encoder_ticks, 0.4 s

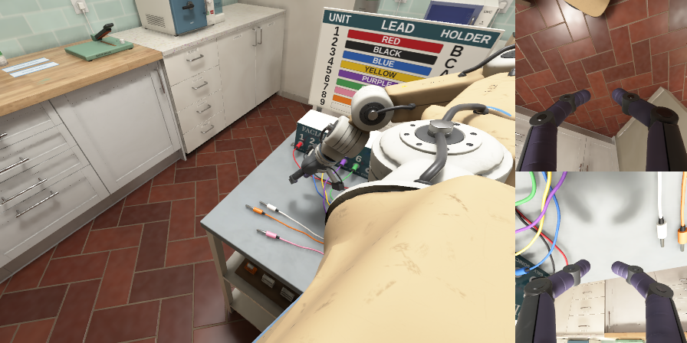R joints 78 112 -102 131 -46 -29 34, 241 -545 90, 41 -19 -89, 42 91 0, 25, tips 0 -21 146, 0 20 146. L joints 126 42 -121 130 -71 11 114, 325 294 188, 8 5 -100, -51 86 0, 25, tips 0 21 146, 0 -20 147. Torso joints 535. Base. Head -55 44. Camera 64 -69 588, 41 -59 -70, -82 -57 0
2933,3320,888,3544,1526,1719,2433,25,0,-21,146,0,20,146,3484,2527,671,3531,1236,2172,3345,25,0,21,146,0,-20,147,535,0,0,2048,1423,2548

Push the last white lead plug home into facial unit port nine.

2924,3283,863,3555,1593,1755,2264,25,0,-21,146,0,20,146,3484,2527,671,3531,1236,2172,3345,25,0,21,146,0,-20,147,535,0,0,2048,1424,2548
